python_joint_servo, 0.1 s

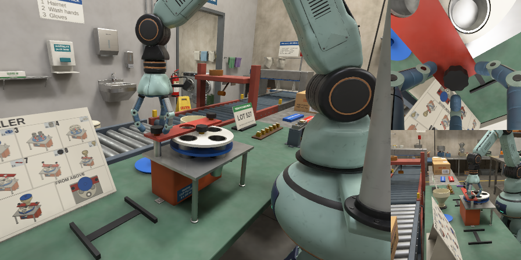R joints -15 16 110 -2 48 -86, 427 116 242, 0 0 -100, -21 98 0, 61, tips 0 -39 147, 33 19 146, -34 19 147. Torso joints 311. Base. Camera 59 625 426, 41 -86 -30, -90 -44 2
arm.servo_j([-0.267, 0.284, 1.928, -0.033, 0.845, -1.497])
arm.gripper.move(0.061)
arm.move_thumb(0.000, -0.039, 0.147)
arm.move_index(0.033, 0.019, 0.146)
arm.move_middle(-0.034, 0.019, 0.147)
torso.move(0.311)
base.move(0.000, 0.000, 0.000)

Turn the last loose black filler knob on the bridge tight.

arm.servo_j([-0.266, 0.285, 1.929, -0.033, 0.844, -1.499])
arm.gripper.move(0.058)
arm.move_thumb(0.000, -0.032, 0.147)
arm.move_index(0.028, 0.016, 0.147)
arm.move_middle(-0.028, 0.016, 0.147)
